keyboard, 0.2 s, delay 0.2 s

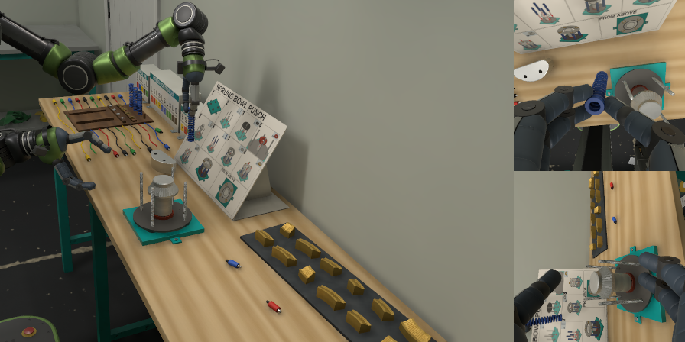R -335 587 1147, 93 35 -14, -38 88 -29, 80, tips 0 -49 145, 12 48 146, -12 48 146. L -135 504 1375, -1 100 4, 27 5 -96, 9, tips 0 12 144, 12 -15 146, -12 -13 146. Base. Camera 783, 4 44 90, 100 -9 0

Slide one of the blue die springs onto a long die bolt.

L> d1 f5 s47 e4 x9
